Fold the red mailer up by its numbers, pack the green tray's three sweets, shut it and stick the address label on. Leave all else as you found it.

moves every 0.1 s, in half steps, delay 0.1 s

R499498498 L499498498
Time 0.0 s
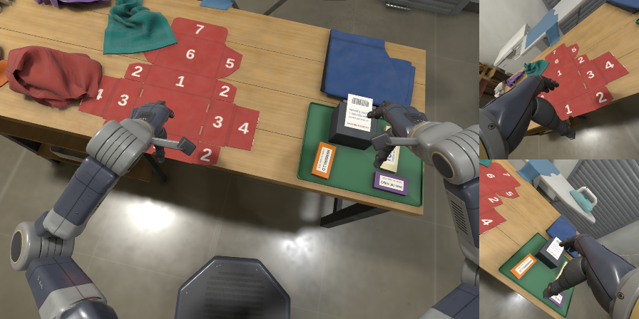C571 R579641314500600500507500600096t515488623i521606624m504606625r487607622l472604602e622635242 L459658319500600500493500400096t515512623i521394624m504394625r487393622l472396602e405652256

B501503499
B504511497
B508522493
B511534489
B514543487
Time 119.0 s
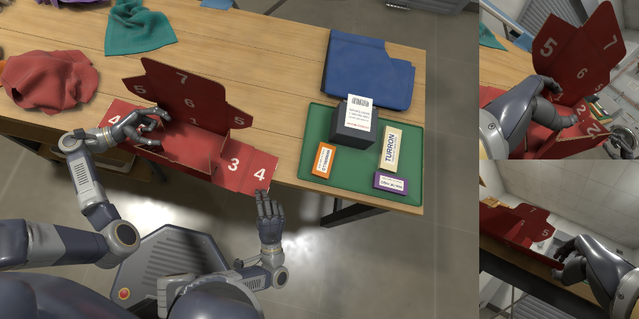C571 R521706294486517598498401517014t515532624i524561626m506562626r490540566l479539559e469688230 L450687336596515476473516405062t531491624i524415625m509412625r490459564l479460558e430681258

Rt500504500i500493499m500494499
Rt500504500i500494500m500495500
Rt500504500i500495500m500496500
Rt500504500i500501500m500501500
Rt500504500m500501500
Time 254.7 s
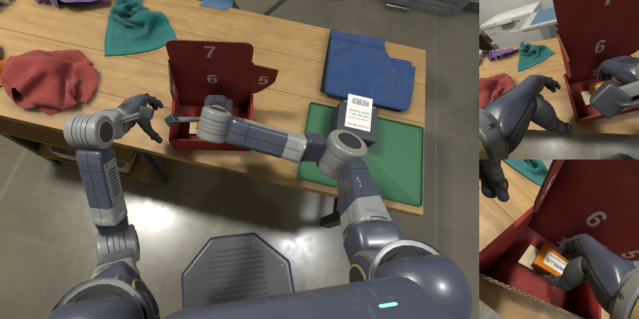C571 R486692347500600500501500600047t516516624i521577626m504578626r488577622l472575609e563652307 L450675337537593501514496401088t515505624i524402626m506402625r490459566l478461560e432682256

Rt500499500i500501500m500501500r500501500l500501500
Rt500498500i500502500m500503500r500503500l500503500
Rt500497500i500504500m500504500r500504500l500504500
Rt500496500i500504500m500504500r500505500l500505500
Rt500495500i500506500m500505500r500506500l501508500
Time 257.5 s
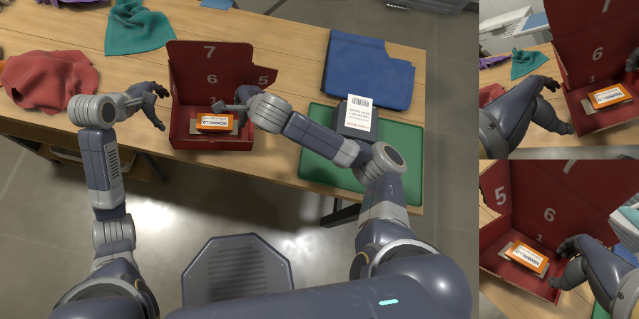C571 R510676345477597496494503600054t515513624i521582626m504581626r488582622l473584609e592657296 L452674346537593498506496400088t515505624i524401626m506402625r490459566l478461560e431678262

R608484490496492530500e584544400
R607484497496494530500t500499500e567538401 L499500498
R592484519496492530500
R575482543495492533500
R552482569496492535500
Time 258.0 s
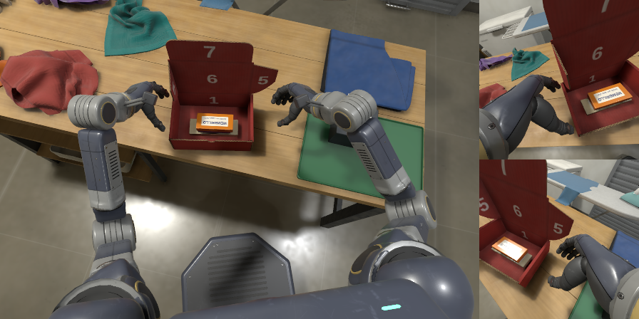C571 R535671349450586490486503599054t515513624i521582626m504581626r488582622l473584609e607666275 L452674345537593498506496400088t515505624i524401626m506402625r490459566l478461560e431678262

R532482589496492535500
R522482596496490535500
R519482595496492535500
R520484590497492532500
R517486580497494528500e474462558
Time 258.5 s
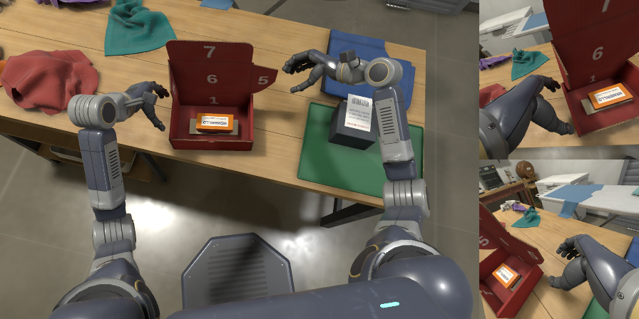C571 R541665376425563480475501597054t515513624i521582626m504581626r488582622l473584609e602660287 L452674346537593498506496400088t515505624i524401626m506402625r490459566l478461560e431678262

R511490552498496519500
R505494524500498509500
R501498506500500504500
hold
hold
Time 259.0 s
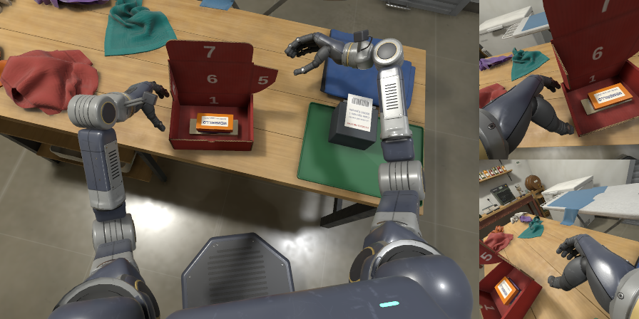C571 R542664382421557479474500597054t515513624i521582626m504581626r488582622l473584609e599656293 L452674346537593498506496400088t515505624i524401626m506402625r490459566l478461560e431678262

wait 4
R498500496
hold
hold
hold
R458512504 L510522498
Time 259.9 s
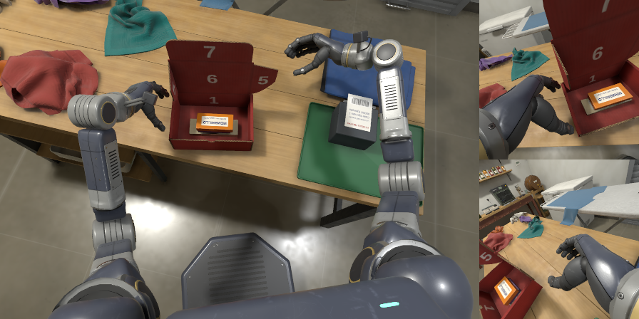C571 R542664382421557479474500597054t515513624i521582626m504581626r488582622l473584609e599657293 L452674346537593498506496400088t515505624i524401626m506402625r490459566l478461560e431678262

R417524507 L519544498
R412526490 L515546500501502497500
R432520467502502499500e490528483 L504536500
R459512444e507534464 L499530498
R480504432e515536456 L499532494
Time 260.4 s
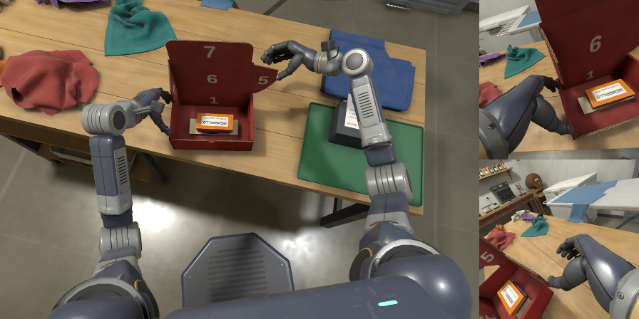C571 R524670376421558480475500597054t514513624i521582626m504581626r488582622l473584609e595663290 L454683346538592500505498400089t516505624i525401625m506402625r490459566l478461560e434682257

R473506436 L500532496i498501500
R453510447t501500500m500499500r500499500l500499500 L505532496496500502500i498502500
R437512463t502498501i500498500 Lt496499500
R434514480t502501501i500496500m500496500r500496500l500496500 Lt495499500i497502500
R446512492t502504500i500498500m500499500 Lt495498500
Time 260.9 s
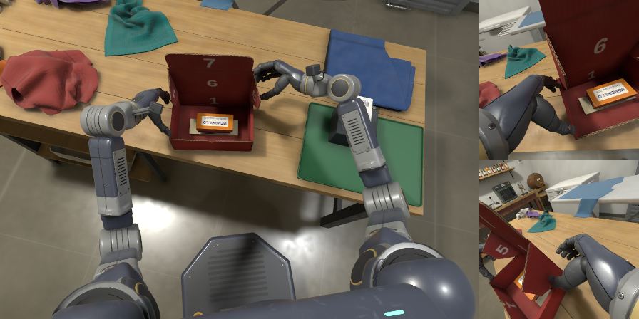C571 R511673363421558479475500597049t514515625i521579626m504579626r488579622l473581609e593670283 L454683346539592500505498400090t518506624i525401625m506402625r490459566l478461560e434681258

R464506499t502513498i500495499m500497499r500495500l500495500 Lt494498500i497503501
R472504502t503525495i499488498m500494498 Lt493497500i496503501
R474504505t502516497i500493499m500495499r500496500l500496500
R474502510t500505499i500497500m500496500r500495500l500495500 Lt493497500
R475500512t499501500i500497500m500496500r500494500l500494500 Lt492497500i496504501
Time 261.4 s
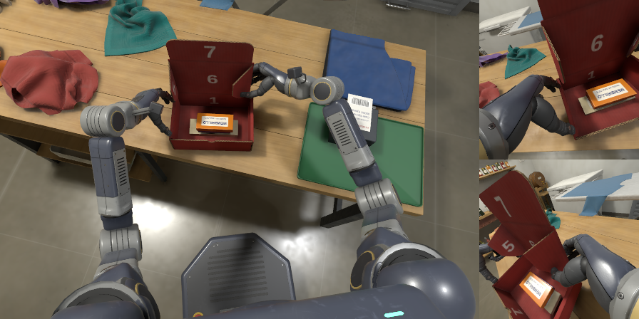C571 R505673364421558479475500597026t516531622i521571625m504573624r488574622l473575609e590670286 L454683346539592500505498400090t517506624i524401625m506402625r490459566l478461560e434682258

R477498513t500503500r500495500l500495500
R484498512t501506499i500496499m500497500r500496500l500496500 Lt492496501
R491498509t501508499i500496500m500497500r500497500l500497500 Lt492496501i497504501
Rt501508499i500496500m500496500r500497500l500497500 Lt491495501
Rt501509498i500495499m500496499r500497500l500497500 Lt491495500
